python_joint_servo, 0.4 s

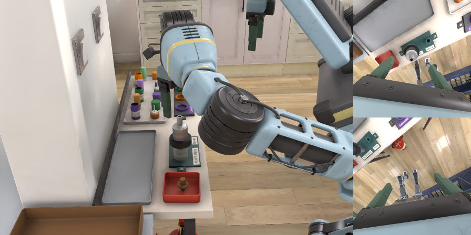R joints 163 31 -82 96 -52 111 -105, 411 -132 1131, 0 0 -100, 0 -100 0, 110. L joints 147 26 -86 80 -72 106 -143, 553 138 1028, 0 0 -100, -35 -93 0, 90. Torso joints 285. Base. Camera 255 940 1477, 31 -81 -49, -94 -34 -3
right.servo_j([2.845, 0.536, -1.432, 1.677, -0.905, 1.942, -1.828])
right.gripper.move(0.110)
left.servo_j([2.567, 0.447, -1.507, 1.389, -1.251, 1.858, -2.503])
left.gripper.move(0.090)
torso.move(0.285)
base.move(0.000, 0.000, 0.000)

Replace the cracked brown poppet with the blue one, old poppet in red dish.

right.servo_j([2.846, 0.535, -1.432, 1.675, -0.904, 1.943, -1.828])
left.servo_j([2.681, 0.453, -1.488, 1.529, -1.111, 1.883, -2.103])
